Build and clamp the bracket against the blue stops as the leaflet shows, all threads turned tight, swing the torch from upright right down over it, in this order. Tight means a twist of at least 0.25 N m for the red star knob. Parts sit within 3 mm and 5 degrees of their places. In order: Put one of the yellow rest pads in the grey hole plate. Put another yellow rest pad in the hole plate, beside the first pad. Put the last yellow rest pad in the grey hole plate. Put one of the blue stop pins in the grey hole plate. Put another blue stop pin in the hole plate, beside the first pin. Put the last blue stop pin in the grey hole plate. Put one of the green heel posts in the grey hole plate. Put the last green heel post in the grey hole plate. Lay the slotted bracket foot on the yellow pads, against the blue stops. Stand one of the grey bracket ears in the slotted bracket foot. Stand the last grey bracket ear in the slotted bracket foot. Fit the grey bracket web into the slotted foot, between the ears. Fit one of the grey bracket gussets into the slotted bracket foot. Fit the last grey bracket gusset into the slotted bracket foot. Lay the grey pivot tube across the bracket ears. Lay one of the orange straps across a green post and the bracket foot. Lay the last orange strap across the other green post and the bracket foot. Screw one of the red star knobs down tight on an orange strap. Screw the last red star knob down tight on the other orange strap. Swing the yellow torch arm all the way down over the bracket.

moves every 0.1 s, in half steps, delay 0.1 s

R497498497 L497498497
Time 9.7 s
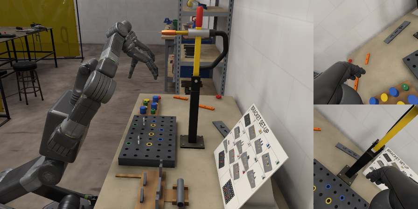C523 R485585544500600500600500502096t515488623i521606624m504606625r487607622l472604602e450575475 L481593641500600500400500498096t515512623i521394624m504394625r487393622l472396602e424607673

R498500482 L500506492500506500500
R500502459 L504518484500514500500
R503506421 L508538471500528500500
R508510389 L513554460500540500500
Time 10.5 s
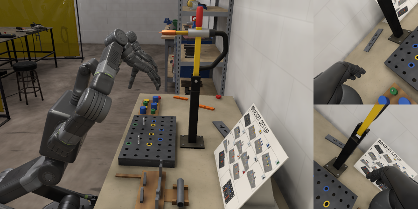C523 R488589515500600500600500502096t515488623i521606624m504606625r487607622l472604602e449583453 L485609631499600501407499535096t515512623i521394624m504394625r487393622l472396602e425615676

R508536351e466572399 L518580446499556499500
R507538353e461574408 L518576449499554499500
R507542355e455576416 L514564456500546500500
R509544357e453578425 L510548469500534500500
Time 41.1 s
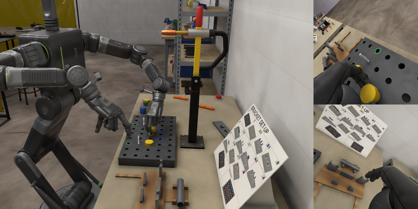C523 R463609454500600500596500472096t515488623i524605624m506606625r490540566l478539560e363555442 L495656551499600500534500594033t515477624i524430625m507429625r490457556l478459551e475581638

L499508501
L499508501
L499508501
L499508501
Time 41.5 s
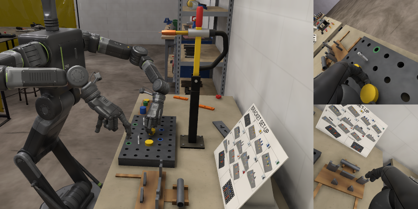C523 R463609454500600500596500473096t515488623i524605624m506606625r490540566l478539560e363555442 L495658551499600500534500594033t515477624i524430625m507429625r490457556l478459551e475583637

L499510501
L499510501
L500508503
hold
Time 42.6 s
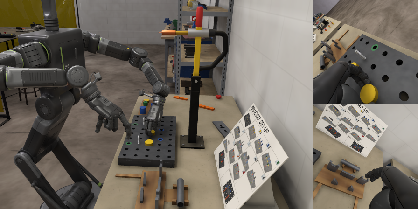C523 R463609454500600500596500473096t515488623i524605624m506606625r490540566l478539560e363555442 L495661551500600500534500594036t515479624i524428625m506428625r490457556l478459551e474584637

Lt500505500i500495500m500495500r500501501l500501501
Lt500504500r501503503
Lr500502506l500501504
Lr500501504l501501504
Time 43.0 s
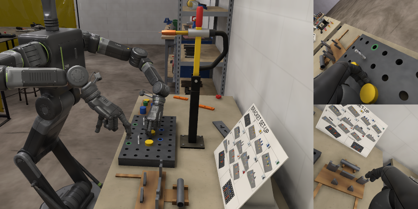C523 R463609454500600500596500473096t515488623i524605624m506606625r490540566l478539560e363555442 L495661551500600500534500594045t515483624i524423625m506423625r490460558l478459552e474584636

Lr500500503l501501506
Lr500500502
Lr500500502l500501504
Lr500500502l500500502
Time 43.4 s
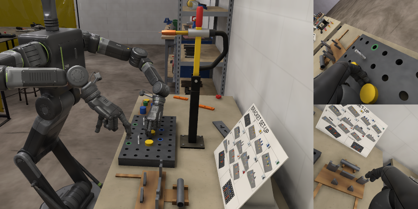C523 R463609454500600500596500473096t515488623i524605624m506606625r490540566l478539560e363555442 L495661551500600500534500594046t515484624i524423625m506423625r490460562l479461557e474584636

Lr500500502
Lr500500502
L499494501r500500502
L497474503
L497450509
L497428535500502500500e510450542
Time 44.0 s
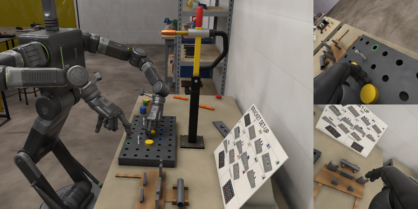C523 R463609454500600500596500473096t515488623i524605624m506606625r490540566l478539560e363555442 L495658551500600500534500594046t515484624i524423625m506423625r490460566l478461559e475582638

L493422568500506500500
L492436608500510500500
L488464632500512500500
L487484648501514501500e468486613
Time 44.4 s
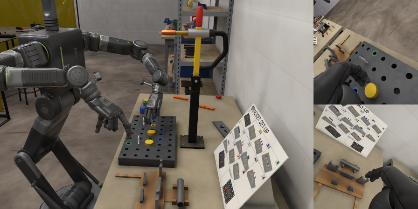C523 R463609454500600500596500473096t515488623i524605624m506606625r490540566l478539560e363554442 L494646561500600500537500593046t515484624i524423625m506423625r490460566l478461559e475575649

L489492649501514501500e459484610
L487494650501514501500e452484606
L487498648500514500500e446490598
L487502650500514500500e442492591
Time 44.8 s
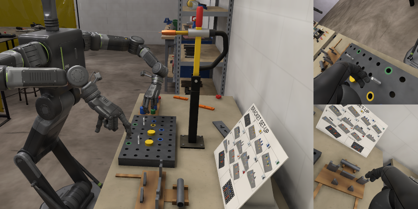C523 R463609455500600500596500472096t515488623i524605624m506606625r490540566l478539560e363555442 L492644588501600501545499590046t515484624i524423625m506423625r490460566l478461559e467572670

L487504650500514500500e442488582
L487508650501514501500
L487512648501514501500
L489514646501514501500
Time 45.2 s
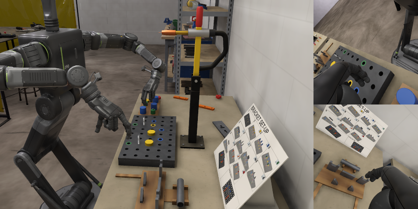C523 R463609455500600500596500472096t515488623i524605624m506606625r490540566l478539560e363555442 L489645616501600500552499585046t515484624i524423625m506423625r490460566l478461559e455570687

L489518649501514501500
L489518646501514501500e452488540
L489520646500514500500e458488532
L490520639500514500500e465490525
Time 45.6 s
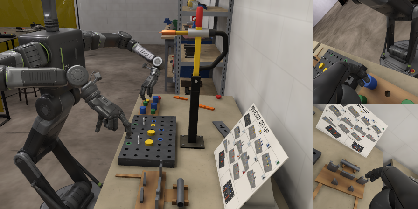C523 R463609455500600500596500473096t515488623i524605624m506606625r490540566l478539560e363555442 L486648644500600500560500580046t515484624i524423625m506423625r490460566l478461559e445569697

L489520628501512501500e475496518
L493516603501510501500
L494510574
L495506540500504500500
